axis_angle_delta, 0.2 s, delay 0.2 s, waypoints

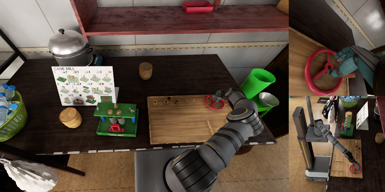R 529 -412 796, 0 0 -100, 92 -39 0, 41, tips 13 13 104, 18 66 105, 4 66 106. Base. Camera 15 152 1543, 61 -4 -79, -7 -100 0

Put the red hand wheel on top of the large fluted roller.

position: -0.5 -0.2 -2.1; rotation: 0.04 -0.49 -0.87 0.7; gripper: 4.0; thumb: 0.0 0.0 0.0; index: 0.0 0.0 0.0; middle: 0.0 0.0 0.0
base: 0.0 -0.1 0.0
